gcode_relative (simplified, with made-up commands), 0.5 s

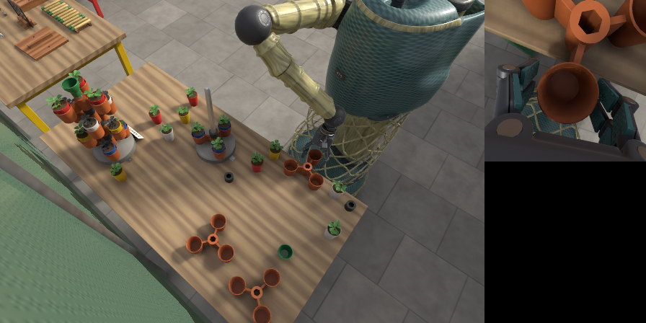R 367 168 25, 30 17 -94, 48 -88 0, 80. Base. Camera 958 610 1129, -23 -45 -86, -89 46 0

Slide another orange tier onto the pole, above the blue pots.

G91 G1 X-0.6 Y-0.1 Z24.4 A0.0 B0.0 C-0.5 S80.2
